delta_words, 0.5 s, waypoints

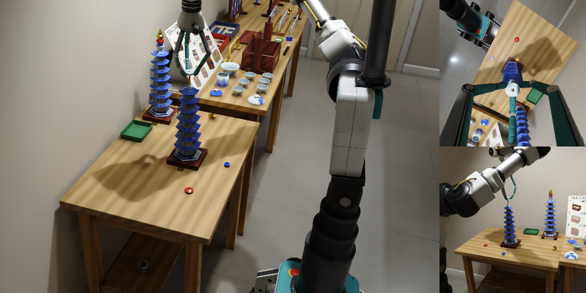R -61 627 1372, 0 100 -1, -96 0 28, 27, tips 0 -19 199, 17 10 199, -18 10 199. Base. Camera 979, 3 55 83, 100 -6 0

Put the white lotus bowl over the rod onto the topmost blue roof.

R down 38 near 1 tipaway 0 close 15t500507499i490493496m510493496 B500500500
